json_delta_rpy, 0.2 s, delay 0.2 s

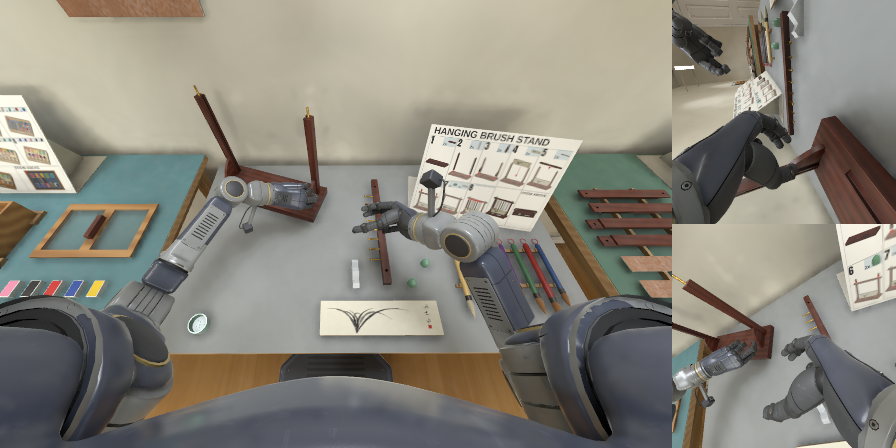R 405 -66 220, 9 88 -46, 83 -32 -45, 82, tips 15 -2 125, 24 95 126, 7 95 125, -10 40 66, -21 39 60. L 572 101 108, 74 -26 -61, 34 94 1, 32, tips 15 -23 124, 24 -71 126, 6 -70 125, -10 -40 66, -22 -39 60. Base. Head 0 57. Camera 102 0 675, 54 0 -84, 0 -100 0

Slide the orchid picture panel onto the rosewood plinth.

{"left": {"position": {"x": -0.1, "y": 0.3, "z": -0.2}, "grip": 0.39, "thumb": {"thumb_x": -0.1, "thumb_y": 3.9, "thumb_z": 1.0}, "index": {"index_x": 0.0, "index_y": -4.9, "index_z": 1.0}, "middle": {"middle_x": 0.0, "middle_y": -1.9, "middle_z": 0.0}, "ring": {"ring_x": 0.0, "ring_y": 0.0, "ring_z": 1.0}}}
